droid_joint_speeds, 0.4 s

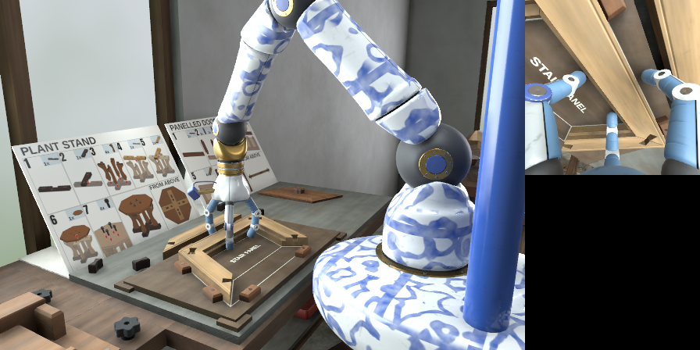R joints -21 36 -27 111 26 38 32, 493 -3 843, 1 1 -100, 59 -81 0, 82, tips 0 -48 146, 45 26 147, -42 23 146. Torso joints 515. Base. Camera -128 702 1209, 59 -78 -23, -80 -60 -1

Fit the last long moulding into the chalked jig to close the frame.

[-0.01, -0.01, -0.01, 0.00, -0.01, 0.01, 0.01, 0.44, 0.000, 0.004, -0.002, -0.007, -0.005, 0.000, 0.007, -0.003, 0.000, 0.000, 0.000, 0.000, 0.000]
